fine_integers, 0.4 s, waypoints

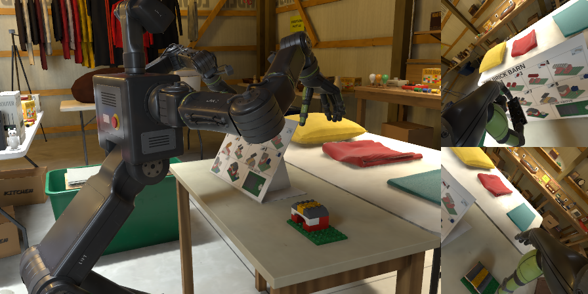R 377 -400 309, 0 0 -100, 100 0 0, 96, tips 15 -12 123, 21 106 124, 4 106 125, -13 107 122, -28 104 102. L 374 14 272, 0 1 -100, -98 -20 0, 36, tips 15 -12 113, 15 -80 111, 6 -44 64, -10 -43 56, -22 -41 51. Base. Camera -461 -1134 496, 55 80 -23, 82 -58 -3
37726,-40044,30854,-22203,-22185,18,9600,1497,-1204,12306,2111,10565,12424,396,10633,12532,-1253,10668,12163,-2814,10436,10223,37416,1357,27249,-24311,19788,88,3566,1506,-1161,11273,1549,-8028,11146,615,-4427,6354,-1041,-4303,5649,-2185,-4111,5139,0,0,0

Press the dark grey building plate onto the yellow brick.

37701,-39868,30962,-22209,-22203,26,9600,1492,-1200,12307,2113,10562,12425,393,10631,12533,-1256,10666,12164,-2816,10434,10224,37168,359,27350,-24850,19218,3,2058,1541,-2657,10979,1729,-6626,10745,612,-4425,6399,-1060,-4324,5629,-2146,-4110,5128,-5,14,0
